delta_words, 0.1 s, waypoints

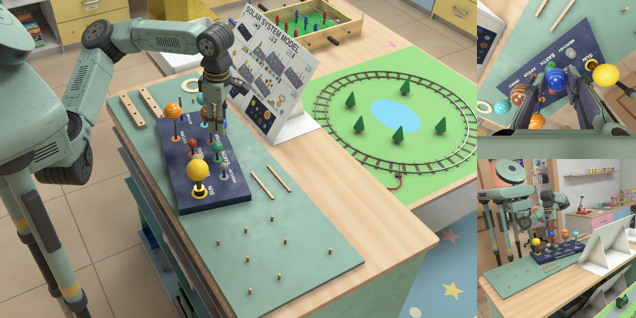R -53 834 1020, 1 100 0, -33 0 -95, 36. Base. Camera 1029, 0 69 73, 100 0 0

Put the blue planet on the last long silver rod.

R left 43 up 26 away 66 tipleft 1 close 36 B500500500
